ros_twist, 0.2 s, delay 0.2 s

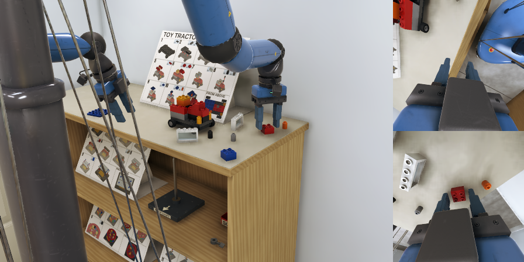R 560 -136 28, 0 0 -100, 83 -56 0, 47. L 251 170 85, 33 -9 -94, -93 -19 -31, 40. Base. Camera -445 -738 458, 69 62 -36, 66 -75 -3

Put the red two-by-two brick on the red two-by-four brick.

right_twist: {linear: {x: 0.002, y: 0.000, z: -0.008}, angular: {x: 0.01, y: 0.00, z: 0.00}}
right_gripper: {position: 0.007}
left_twist: {linear: {x: 0.000, y: 0.000, z: 0.000}, angular: {x: 0.00, y: 0.00, z: 0.00}}
left_gripper: {position: 0.040}
cmd_vel: {linear: {x: 0.000, y: 0.000}, angular: {z: 0.00}}
